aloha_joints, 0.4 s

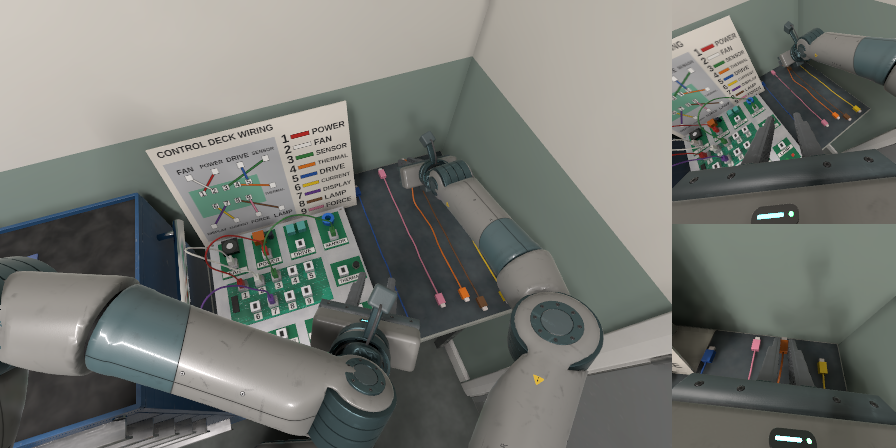R joints 92 41 -109 57 -82 27 4, 935 -405 57, 73 16 -66, 22 -98 0, 15. L joints 121 -14 -94 100 -109 82 103, 526 -271 259, 69 -20 -69, -27 -96 0, 37. Torso joints 591. Base. Camera 335 -225 805, 49 2 -87, -4 -100 -5
[2.111, -0.247, -1.635, 1.740, -1.894, 1.427, 1.804, 0.29, 1.606, 0.708, -1.904, 0.987, -1.430, 0.476, 0.068, 0.12, 0.591, 0.000, 0.000, 0.000]

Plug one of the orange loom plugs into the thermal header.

[2.111, -0.247, -1.634, 1.739, -1.893, 1.427, 1.802, 0.29, 1.879, 0.849, -2.031, 1.277, -1.480, 0.751, 0.269, 0.00, 0.590, 0.000, 0.000, 0.000]
